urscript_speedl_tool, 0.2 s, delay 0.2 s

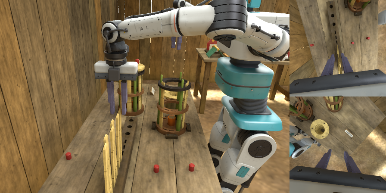R 209 260 1374, 0 100 0, -44 0 90, 54. L -85 336 629, 0 100 1, 100 0 -9, 28. Base. Camera 608, 1 41 91, 100 -2 0

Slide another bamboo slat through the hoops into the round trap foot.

speedl(in_tool([0.000, 0.000, 0.000, 0.00, 0.00, 0.00]), a=5) # right
rq_move(148) # right
speedl(in_tool([0.000, 0.000, 0.000, 0.00, 0.00, 0.00]), a=5) # left
rq_move(255) # left
set_base([0.000, 0.000, 0.00])
